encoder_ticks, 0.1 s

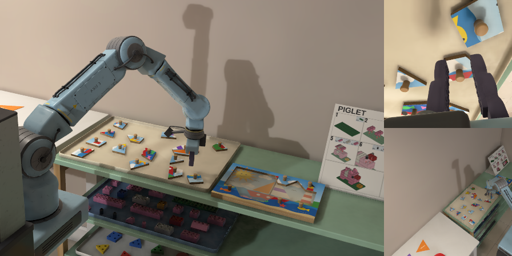R joints 17 53 -18 86 8 53 14, 580 -276 67, 0 1 -100, -95 -30 0, 23. Torso joints 498. Base. Camera -911 -811 859, 86 31 -39, 37 -93 7
2242,2652,1838,3023,2137,2645,2211,23,498,0,0,2048

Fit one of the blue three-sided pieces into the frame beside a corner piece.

2192,2640,1867,3043,2112,2624,2175,23,498,0,0,2048
